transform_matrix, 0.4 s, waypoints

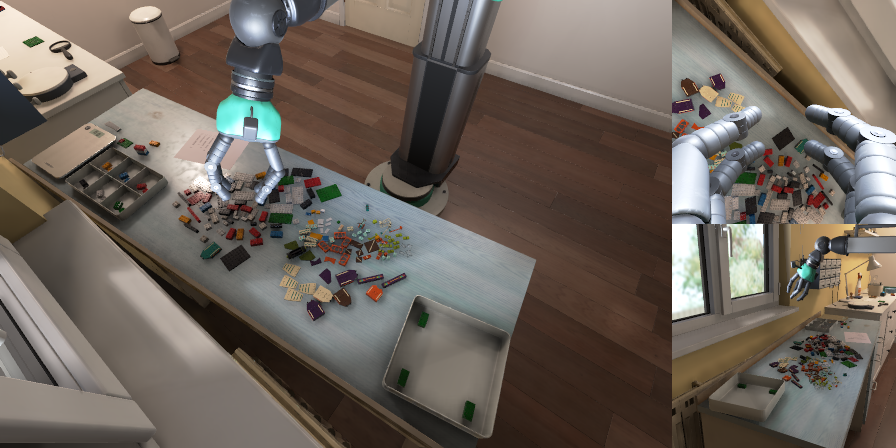R 990 125 315, 51 7 -86, 68 -65 35, 38, tips 18 -27 147, 18 27 147, -18 27 147, -18 -27 147. Camera 1157 475 716, -42 -38 -83, -62 79 -4
matrix: 0.530 0.679 0.508 0.990 0.759 -0.646 0.073 0.125 0.378 0.347 -0.858 0.315; gripper: 0.038; thumb: 0.018 -0.027 0.147; index: 0.018 0.027 0.147; middle: -0.018 0.027 0.147; ring: -0.018 -0.027 0.147

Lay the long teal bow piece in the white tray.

matrix: 0.722 0.346 0.599 1.031 0.412 -0.911 0.029 0.040 0.556 0.226 -0.800 0.330; gripper: 0.037; thumb: 0.018 -0.027 0.146; index: 0.018 0.027 0.146; middle: -0.018 0.027 0.146; ring: -0.018 -0.027 0.146
